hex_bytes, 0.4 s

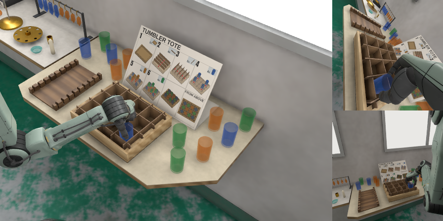R -117 1054 931, 17 98 1, -7 0 100, 34, tips 19 19 149, 19 90 150, 8 54 75, -13 52 68. Base. Camera 1160, 3 72 70, 100 -3 0

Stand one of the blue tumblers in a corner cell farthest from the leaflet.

7927FA76080F802854A777FE7B68007FD84D801800800800800800800800800800
